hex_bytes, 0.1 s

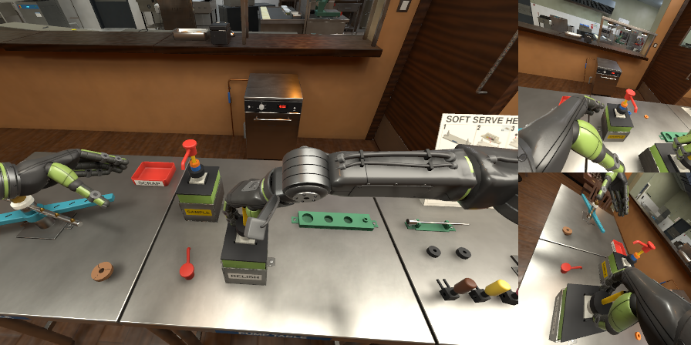R -29 410 274, -1 100 0, -83 -1 56, 38, tips 14 20 124, 24 72 125, 7 73 125, -10 40 60, -21 39 54. L -303 321 320, 76 64 11, 15 0 -99, 96, tips 15 12 123, 21 -106 124, 4 -106 125, -13 -107 122, -28 -104 102. Base. Head 11 43. Camera 1436, 0 68 73, 100 0 0

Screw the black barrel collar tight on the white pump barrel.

7FA7FE8038067F8A1CC268018157FA7FF7EB7FB8007F4800800800800800800800800800800800800800000800800800800800800800800800800800800800800800800800800800800
